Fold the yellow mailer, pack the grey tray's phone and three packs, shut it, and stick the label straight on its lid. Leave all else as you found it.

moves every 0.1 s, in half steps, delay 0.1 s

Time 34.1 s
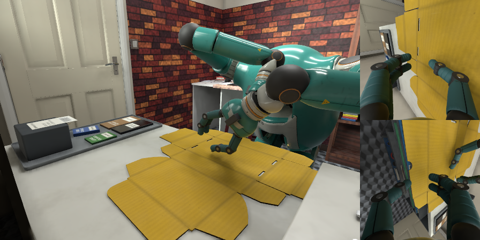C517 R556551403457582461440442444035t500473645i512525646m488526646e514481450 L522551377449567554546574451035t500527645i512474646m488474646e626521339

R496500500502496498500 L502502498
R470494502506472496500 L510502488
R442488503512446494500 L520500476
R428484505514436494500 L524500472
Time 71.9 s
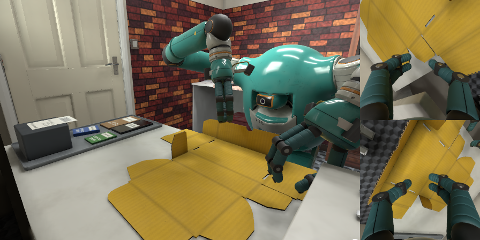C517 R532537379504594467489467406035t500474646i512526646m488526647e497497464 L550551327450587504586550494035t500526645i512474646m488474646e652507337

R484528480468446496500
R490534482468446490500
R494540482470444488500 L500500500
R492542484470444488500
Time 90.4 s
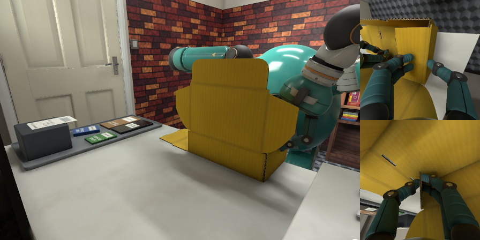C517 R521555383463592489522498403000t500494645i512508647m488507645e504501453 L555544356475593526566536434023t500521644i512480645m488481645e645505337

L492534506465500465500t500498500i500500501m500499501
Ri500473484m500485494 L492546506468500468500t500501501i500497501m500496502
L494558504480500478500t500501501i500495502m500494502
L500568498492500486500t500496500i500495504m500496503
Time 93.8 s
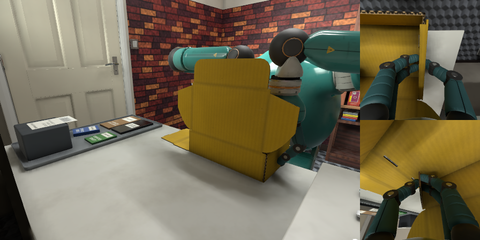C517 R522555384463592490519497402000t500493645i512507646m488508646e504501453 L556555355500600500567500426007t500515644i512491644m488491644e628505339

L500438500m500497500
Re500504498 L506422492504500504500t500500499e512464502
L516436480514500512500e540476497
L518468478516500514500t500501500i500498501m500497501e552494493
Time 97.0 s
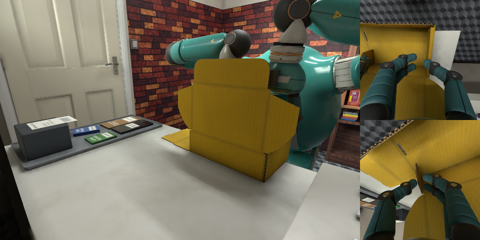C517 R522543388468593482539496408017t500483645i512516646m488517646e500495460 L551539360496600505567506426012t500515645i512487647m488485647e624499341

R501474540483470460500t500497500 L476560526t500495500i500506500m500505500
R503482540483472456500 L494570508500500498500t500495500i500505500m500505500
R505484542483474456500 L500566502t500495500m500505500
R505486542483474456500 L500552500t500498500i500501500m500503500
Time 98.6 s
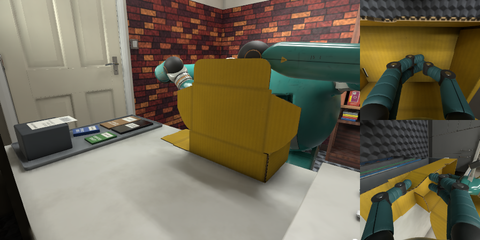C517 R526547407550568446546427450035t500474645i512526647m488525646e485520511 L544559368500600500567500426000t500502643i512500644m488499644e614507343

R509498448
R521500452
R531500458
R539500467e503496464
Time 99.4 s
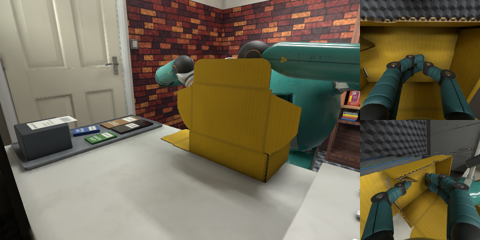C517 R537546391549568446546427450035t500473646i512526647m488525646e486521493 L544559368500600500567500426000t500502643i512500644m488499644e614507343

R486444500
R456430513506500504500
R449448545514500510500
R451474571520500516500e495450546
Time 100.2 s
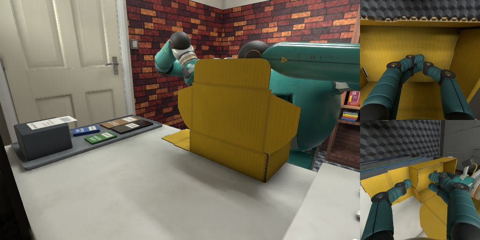C517 R525535410538582457555443439035t500473645i512526647m488525646e485508504 L545559368500600500567500426000t500502643i512500644m488499644e614507343

R433530575512500510500
R445542559510500508500e507492558
R469562534
R490558512
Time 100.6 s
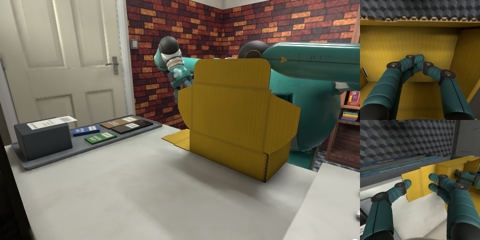C517 R511544426532588465559453435035t500473645i512526647m488525646e487507520 L545559368500600500567500426000t500502643i512500644m488499644e614507343

R498532502
hold
hold
hold
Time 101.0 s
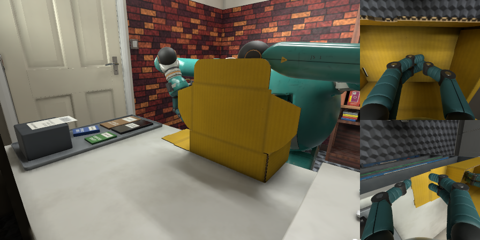C517 R510550427532588465559453435035t500473645i512526647m488525646e487509521 L545559368500600500567500426000t500502643i512500644m488499644e614507343

hold
R498522500500498498500
R498544498498496498500
R500556498496494498500
R502550498496496498500
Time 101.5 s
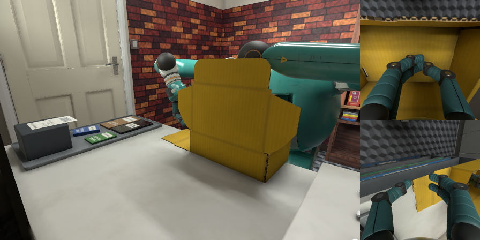C517 R510556427533588465560452436035t500473645i512526647m488525646e486511521 L545559368500600500567500426000t500502643i512500644m488499644e614507343

R508530490498498498500
R516510482
R520500476
R520496478
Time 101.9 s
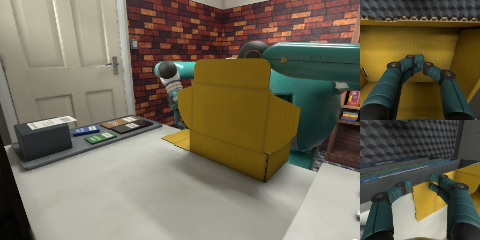C517 R513561424535587464561450438035t500473645i512526647m488525646e486515520 L545559368500600500567500426000t500502643i512500644m488499644e614507343

R514484486
R504472490
R492464482e498482478
R484460468
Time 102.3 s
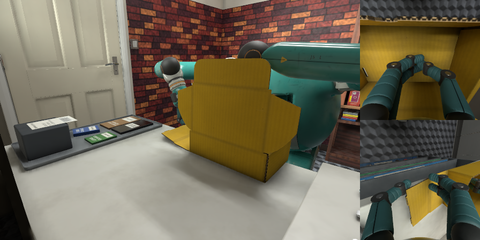C517 R515557421535587464560450438036t500473646i512526647m488525646e485515516 L545559368500600500567500426000t500502643i512500644m488499644e614507343

R489454456
R497446448
R501438442
R505436438t500502500
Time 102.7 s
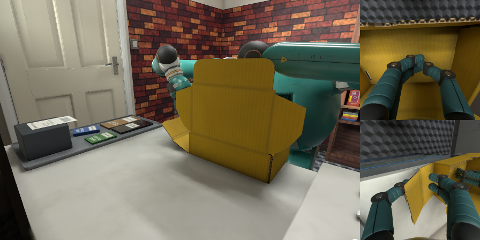C517 R513546411535587464561450438036t500472646i512526647m488525646e485512507 L545559368500600500567500426000t500502643i512501644m488499644e614506343

R517438434
R529446432
R543458435498500500500e513480430
R553470437496500498500e515484438
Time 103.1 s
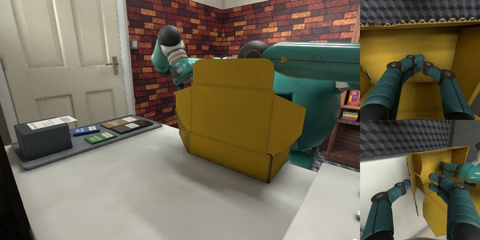C517 R517534398535587465561450438036t500473646i512526647m488525646e486508490 L545559368500600500567500426000t500502643i512501644m488499644e614506343

R557486439492500492500t500502499e515498444
R551492445486500488500
R512474488482502484500
R470448532480500482500
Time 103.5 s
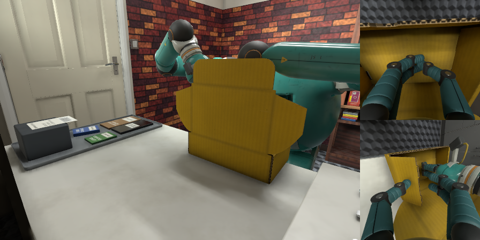C517 R528530386540582459557442442036t500472645i512526647m488525646e489507479 L545559368500600500567500426000t500502643i512501644m488499644e614507343

R439462563484500486500t500503500
R427488575490500490500
R425504579494500492500e489512594
R425510577496498494500t500499500e495506586
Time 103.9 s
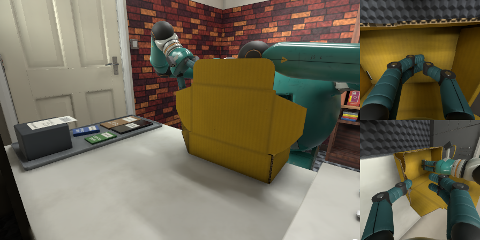C517 R516523399548573451551431448033t500475645i512526647m488525646e485510494 L545559368500600500567500426000t500502643i512501644m488499644e615507343

R427524575496498494500e501510584
R429540571496500494500t500498500
R441562559496500496500
R455584547496500496500
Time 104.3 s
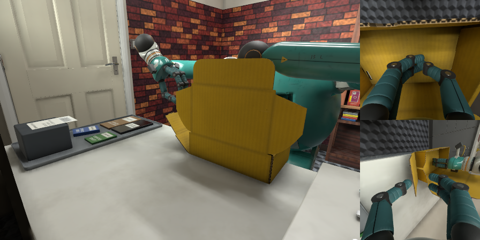C517 R500529415551569448548427451035t500474645i512526647m488525646e485512513 L545559368500600500567500426000t500502643i512501644m488499644e615506343

R472596530
R486598514
R496564504e502518510
R500522500500500500500
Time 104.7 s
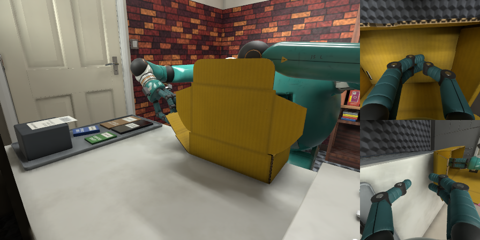C517 R495549420552567447547426452035t500473645i512526647m488525646e487520522 L545559368500600500567500426000t500502643i512501644m488499644e615506343

hold
hold
hold
hold
R519492466502496502500
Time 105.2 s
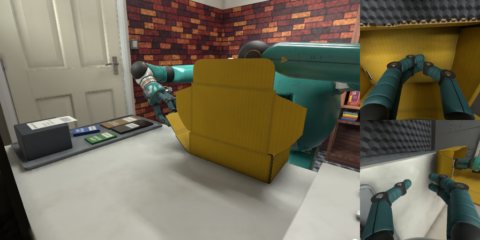C517 R495550420552567447547426452035t500473645i512526647m488525646e487520522 L545559368500600500567500426000t500502643i512501644m488499644e614507343

R539484435502492502500
R549482419504492504500
R549480423504494504500e495498418
R551474433502496504500e499490430
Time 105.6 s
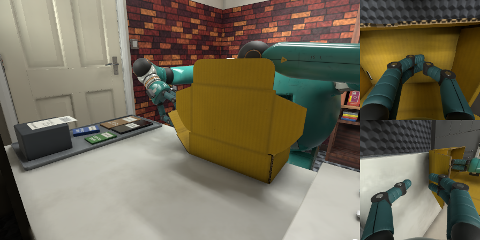C517 R502547409553569450550427453035t500473645i512526647m488525646e485522510 L545559368500600500567500426000t500502643i512501644m488499644e614507343

R555472441502498504500e501486440
R557480445506500506500e503484438
R555488449508500508500e505480438
R547500457516500518500e509470434
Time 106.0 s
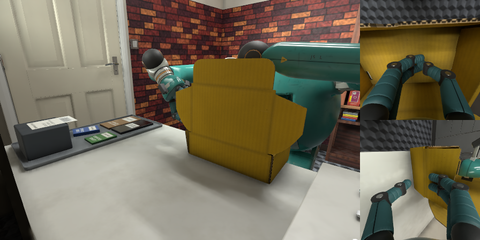C517 R513542396552572454553431452035t500473645i512525647m488525646e485519496 L545559368500600500567500426000t500502643i512501644m488499644e614507343

R537510467524500526500t500503500i500498500m500498500
R530516472532500532500t500505499i500498500m500498500
R522522480533500537500t500512497i500493499m500493499
R512524488535500539500t500518494i500488497m500488497
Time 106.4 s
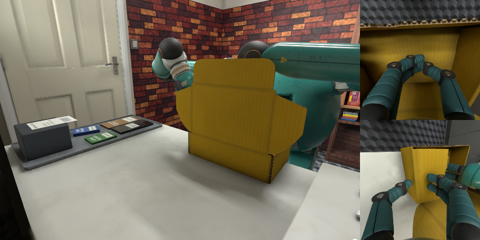C517 R521543389538586467564449442028t500476645i512521645m488522646e488512480 L545559368500600500567500426000t500502643i512501644m488499644e614507343

R506526494535500539500t500499501i500503501m500502501
R506532494533500539500t500495502i500506502m500506502
R506542494531500536500t500493503i500508503m500508503 L502498498i500513492m500513493
R502546498524500524500t500496502i500505502m500505502 L504462494500494500500t500490494i500506496m500505496e508472500
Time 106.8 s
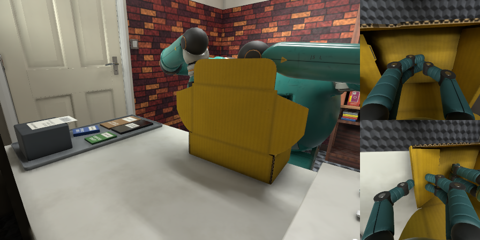C517 R523548388511599490573485434025t500478645i512520646m488520646e495504464 L545559368500600500567500426000t500502643i512501644m488499644e614507343

R498540502512500510500t500503500i500501500m500501500 L506420490500488500500t500506500i500491500m500492500
R494526504t500506499i500499499m500499499 L516406484500486500500t500518503i500482502m500485502
R496512504t500503499i500497499m500497499 L532422472500488500500t500518503m500483503
R496504504t500510496i500490497m500490497 L553454453i500487502
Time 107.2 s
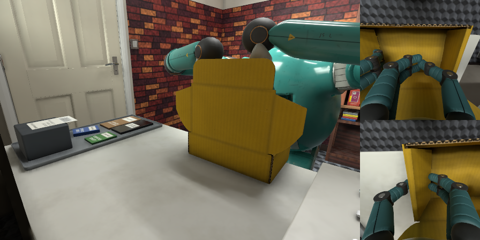C517 R523555388500600500574500433030t500477646i512525647m488525647e499505458 L547546366500600500572500431000t500508643i512493645m488493645e616500343

R496502504t500518493i500483495m500483495 L563488441
R496500504t500524489i500479493m500479493 L549522455
R496498504t500521490i500483494m500483494 L526544476m500499500
R494498504t500521490i500483494m500483494 L508556492
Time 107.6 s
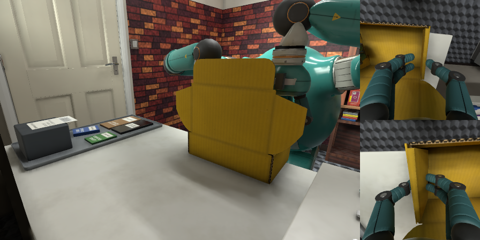C517 R522555388500600500574500433018t500483644i512518645m488518645e498505459 L558542356500600500574500433023t500521645i512480647m488480647e629499340

R494500504i500483494 L502554498t500496500i500505500m500505500e506518496
R496502504t500519491m500484494 L500534500t500495500m500506500e502510498
R498504502t500518492i500486495 L500512500t500495500i500505500m500506500
Ri500487496m500488496 Lt500495500i500506500m500506500
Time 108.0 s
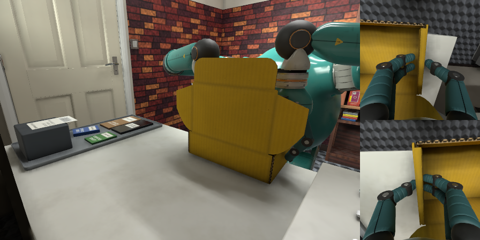C517 R521555389501600500574500433004t500490641i512512644m488512643e498505460 L559552355500600500574500433017t500518645i512483647m488483647e631503339

Rm500487496 Lt500495500i500505500m500506500
Rt500515493i500486495m500486495 Lt500499500i500506500m500506500
Rt500517492 Lt500501500i500506500m500506500
Lt500498499i500501499m500502499
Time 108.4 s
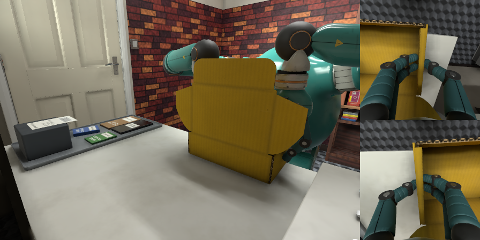C517 R521556389501600500574500433004t500490642i512511645m488511644e498505460 L559552355500600500574500433008t500514646i512489647m488489648e631503339

Ri500485494m500486494 Lt500488495i500506496m500508496
Lt500478490i500513493m500514492
Lt500474486i500518491m500519490
Rt500514494i500489496m500489496
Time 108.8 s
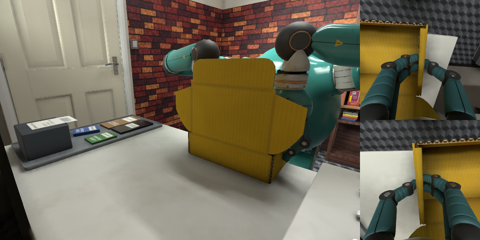C517 R521556389500600500574500433004t500490643i512511645m488511645e498505460 L559552355500600500574500433004t500512645i512491646m488491647e631503339

Rt500505498i500496499m500496499 Lm500519490
Rt500499500i500501500m500501500 Lt500477487
Rt500498500i500502500m500502500
Rt500497499i500503499m500503499
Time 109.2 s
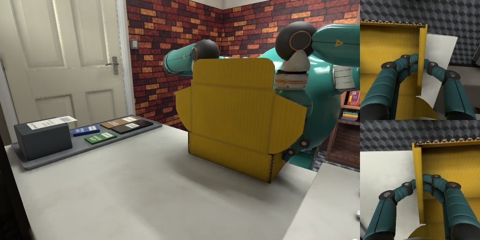C517 R521556389500600500574500433007t500488644i512512646m488512645e498505460 L559552355500600500574500433003t500512645i512491646m488491646e631503339

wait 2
Rt500498501i500502501m500502501
Rt500496502i500503502m500503502
R500502500t500495502i500503502m500503502
R500494500i500503501
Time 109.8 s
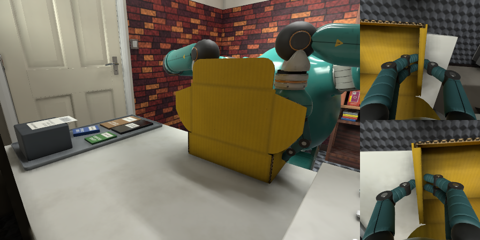C517 R521556389500600500574500433014t500484644i512516646m488516645e498505460 L559552355500600500574500433003t500512645i512491646m488491646e631503339

R500460500m500502500
R498424502498500500500t500498501e504456502
R490424510492500492500m500501500e492462524
R482448518486500486500
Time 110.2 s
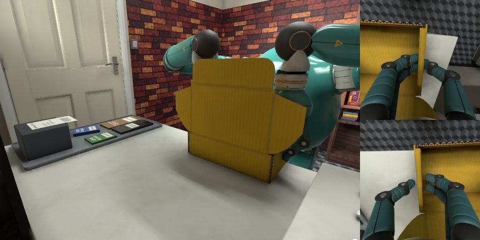C517 R521548389500600500574499433021t500481645i512519647m488518646e498501461 L559552355500600500574500433003t500511645i512491646m488491646e631503339

R480480518488502486500
R488506512492500490500
R494520504496500494500
R498520500
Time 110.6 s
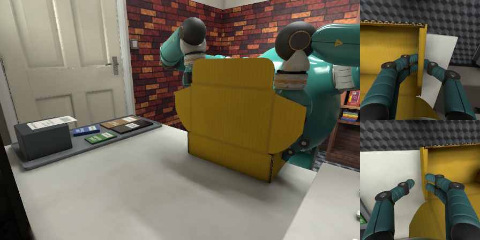C517 R517542393510599491574487433022t500480646i512519647m488519646e494500468 L559552355500600500574500433003t500511645i512491646m488491646e631503339

R500514500
hold
Rm500501501
R498512502i500502501
hold
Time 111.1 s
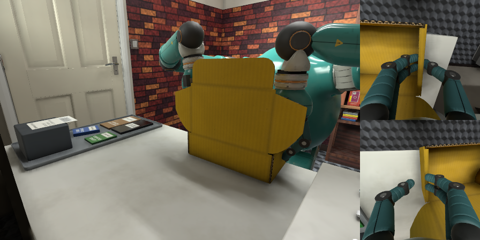C517 R517543392511599490573485434021t500480646i512518646m488518646e493501469 L559552355500600500574500433003t500511645i512491646m488491646e631503339

hold
R500486504504500504500t500496500i500507502m500506502
R498458510508500506500t500494500i500510502m500509502
R486438526512500512500i500507500m500507500
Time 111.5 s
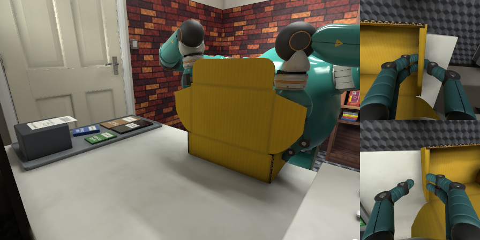C517 R517541393509599491574487434027t500478646i512522647m488522647e493501469 L559552355500600500574500433003t500511645i512491646m488491646e631503339

R467438548516500516500t500497500i500502499m500502499e504452518
R447454563510500512500e493446544
R437472565e483466564
R455486541502500500500e487488544
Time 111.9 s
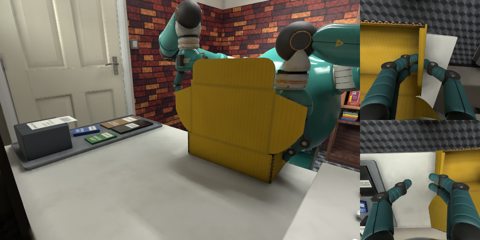C517 R509529404501600499574499433035t500474646i512526647m488526647e494491473 L559552355500600500574500433003t500511645i512491646m488491646e631503339

R484498514
hold
hold
Rt500499500m500501500
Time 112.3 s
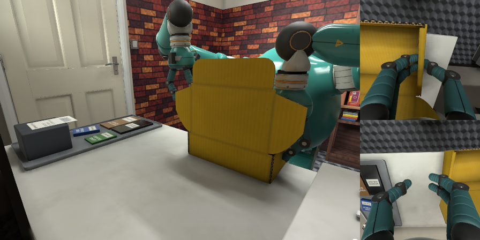C517 R505529407501600500574499433035t500474646i512526647m488525647e492490479 L559552355500600500574500433003t500511645i512491646m488491646e631503339

Rt500488502i500511502m500512502
Rt500461500i500536501m500536501
Rt500441490i500558492m500557492
Rt500444482i500555486m500555486
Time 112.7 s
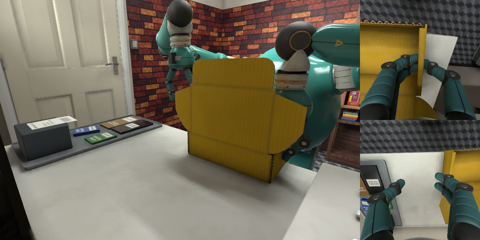C517 R505529407501600500574499433082t500449648i512548649m488548649e492490479 L559552355500600500574500433003t500511645i512491646m488491646e631503339

Rt500462480i500539483m500539483
Rt500480486i500524485m500524485
hold
Rt500494494
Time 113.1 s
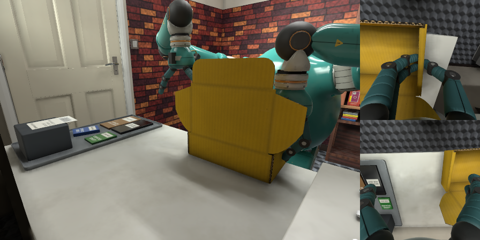C517 R505529407501600500574499433126t500402630i512599631m488598631e492490479 L559552355500600500574500433003t500511645i512491646m488491646e631503339

Rt500498497
Rt500499499i500501499
B506496501
B517488504
